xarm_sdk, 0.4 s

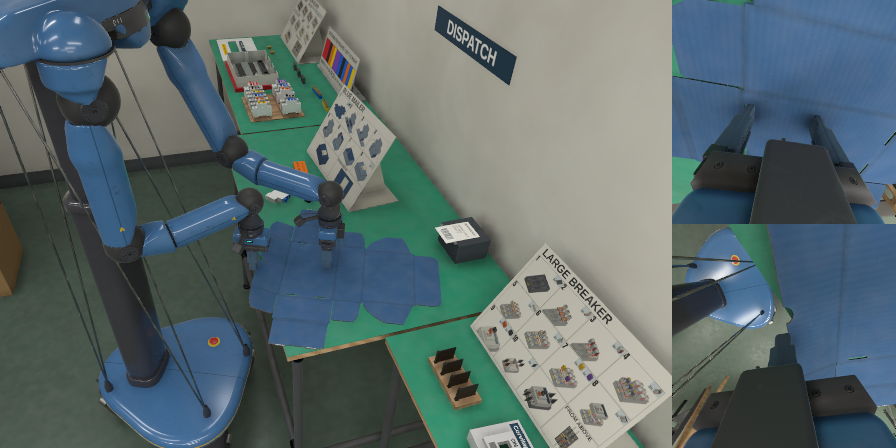R 323 -33 37, -1 -1 -100, 100 1 -1, 0. L 529 66 15, 1 0 -100, 1 -100 0, 80. Base. Camera 639 -1104 1076, -6 78 -63, 99 11 4
right.set_servo_cartesian([322.9, -33.2, 36.8, -179.3, 0.3, 90.3])
right.set_gripper_position(0)
left.set_servo_cartesian([528.9, 66.4, 14.8, -180.0, -0.3, 0.5])
left.set_gripper_position(726)
base.move(0.0, 0.0, 0.0)

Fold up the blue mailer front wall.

right.set_servo_cartesian([350.3, -33.5, 73.8, -179.9, 0.1, 90.2])
right.set_gripper_position(3)
left.set_servo_cartesian([527.6, 66.3, 3.6, -180.1, 0.0, 0.3])
base.move(0.1, 0.0, 0.0)
